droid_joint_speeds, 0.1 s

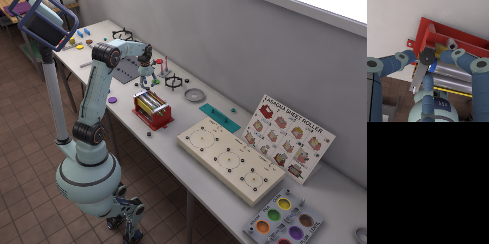R joints -20 20 90 -3 61 128, 479 169 171, 1 0 -100, -30 -95 0, 40, tips 0 -28 146, 24 14 146, -24 14 146. Torso joints 261. Base. Camera -414 -1021 1250, 52 51 -69, 70 -71 0

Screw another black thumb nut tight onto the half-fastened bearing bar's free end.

[-0.06, 0.20, -0.42, -0.04, 0.27, -1.23, 0.71, 0.000, 0.000, 0.000, 0.000, 0.000, 0.000, 0.000, 0.000, 0.000, 0.000, 0.000, 0.000, 0.00]
